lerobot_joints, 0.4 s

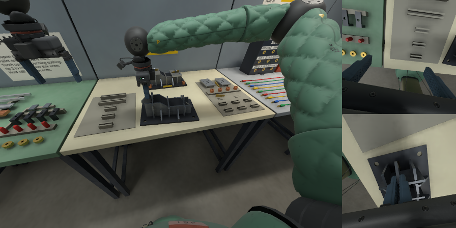R joints 114 28 -99 117 -70 83 -2, 601 27 102, -1 -1 -100, 100 -4 -1, 5. L joints 143 62 -121 124 -61 92 53, 571 311 214, 0 0 -100, -4 -100 0, 110. Torso joints 477. Camera 143 -10 389, 73 -12 -67, -16 -99 0
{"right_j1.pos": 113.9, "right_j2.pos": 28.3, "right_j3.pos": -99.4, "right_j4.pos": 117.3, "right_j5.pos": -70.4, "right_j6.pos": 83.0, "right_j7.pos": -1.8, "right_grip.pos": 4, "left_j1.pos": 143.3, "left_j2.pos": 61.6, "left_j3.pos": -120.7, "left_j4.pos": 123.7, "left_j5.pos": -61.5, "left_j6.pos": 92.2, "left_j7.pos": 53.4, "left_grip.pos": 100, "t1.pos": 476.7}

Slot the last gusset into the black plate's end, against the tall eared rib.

{"right_j1.pos": 111.8, "right_j2.pos": 28.2, "right_j3.pos": -101.5, "right_j4.pos": 118.7, "right_j5.pos": -74.0, "right_j6.pos": 80.4, "right_j7.pos": -0.6, "right_grip.pos": 0, "left_j1.pos": 143.4, "left_j2.pos": 61.7, "left_j3.pos": -120.7, "left_j4.pos": 123.8, "left_j5.pos": -61.5, "left_j6.pos": 92.2, "left_j7.pos": 53.4, "left_grip.pos": 100, "t1.pos": 476.8}
